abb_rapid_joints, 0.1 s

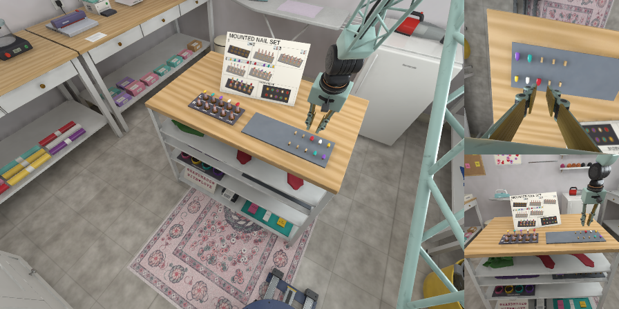R joints -22 44 106 -8 21 28, 797 284 100, 17 2 -98, -1 100 1, 28. Torso joints 217. Camera 43 247 778, 52 31 -80, 51 -86 0
MoveAbsJ [-21.5,44.4,105.6,-8.1,20.5,28.3], vmax, fine, tool0;
g_MoveTo 28.0;
Set_torso [216.6];

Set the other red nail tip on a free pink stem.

MoveAbsJ [-21.1,46.0,106.0,-10.6,19.2,30.4], vmax, fine, tool0;
